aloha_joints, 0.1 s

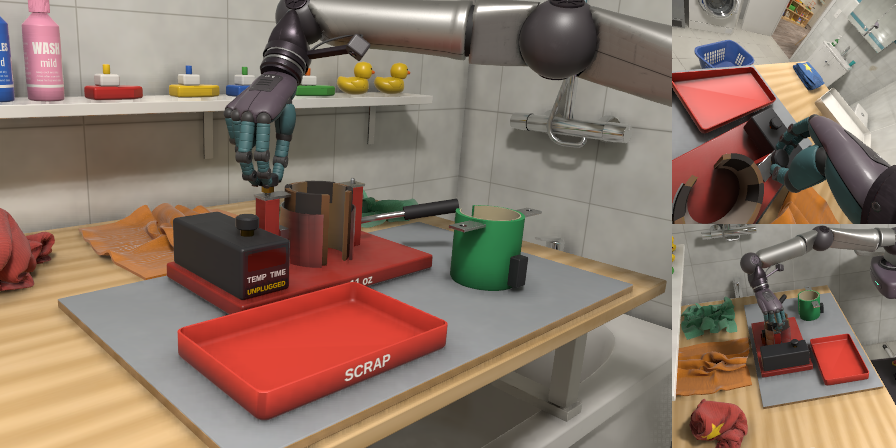R joints -12 78 71 26 -31 88 -82, 610 375 162, 0 0 -100, -48 88 0, 21, tips 18 28 124, 24 64 125, 6 64 125, -10 43 56, -22 41 51. Torso joints 684. Camera -112 792 324, 78 -57 -26, -59 -81 4
[-0.218, 1.359, 1.235, 0.445, -0.543, 1.528, -1.430, 0.22, 0.018, 0.028, 0.124, 0.024, 0.064, 0.125, 0.006, 0.064, 0.125, -0.010, 0.043, 0.056, -0.022, 0.041, 0.051, 0.684]

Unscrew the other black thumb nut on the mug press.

[-0.206, 1.353, 1.232, 0.471, -0.541, 1.497, -1.396, 0.07, 0.015, 0.034, 0.122, 0.024, 0.062, 0.124, 0.006, 0.061, 0.124, -0.011, 0.042, 0.056, -0.021, 0.041, 0.051, 0.684]
